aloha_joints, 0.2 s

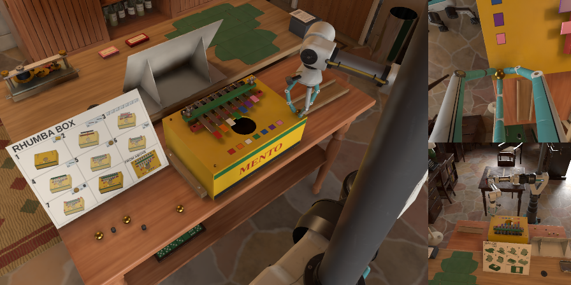R joints 85 91 -75 112 92 -95 64, 438 -554 929, 0 0 -100, 74 -67 0, 20, tips 0 -15 198, 14 9 199, -15 9 199. Torso joints 299. Base. Camera -12 245 1759, 49 -44 -76, -66 -75 0
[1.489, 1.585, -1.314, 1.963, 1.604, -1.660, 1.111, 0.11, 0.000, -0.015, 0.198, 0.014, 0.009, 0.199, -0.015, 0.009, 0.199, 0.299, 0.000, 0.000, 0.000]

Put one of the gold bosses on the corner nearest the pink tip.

[1.475, 1.587, -1.324, 1.966, 1.595, -1.637, 1.111, 0.03, 0.000, -0.004, 0.195, -0.004, 0.000, 0.192, 0.003, 0.001, 0.193, 0.299, 0.000, 0.000, 0.000]
